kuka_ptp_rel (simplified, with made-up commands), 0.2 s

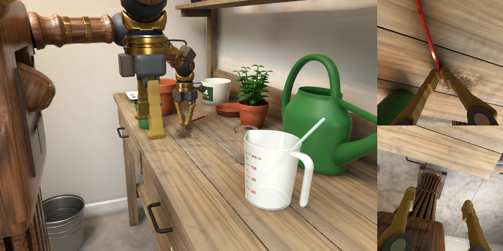R joints 123 29 70 125 112 73 -93, 338 -87 217, 0 0 -100, 0 -100 0, 100. L joints 97 7 -40 47 -133 61 -7, 582 446 29, 0 -2 -100, 54 -84 1, 4. Torso joints 450. Camera 232 -610 388, 31 90 -32, 94 -33 -1

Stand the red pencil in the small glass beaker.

R: PTP_REL {A1 0.06, A2 -0.15, A3 -0.02, A4 -0.18, A5 0.13, A6 0.01, A7 -0.09}
L: PTP_REL {A1 4.10, A2 0.60, A3 3.28, A4 1.15, A5 -1.02, A6 3.96, A7 3.09}
L: GRIP(1.5)
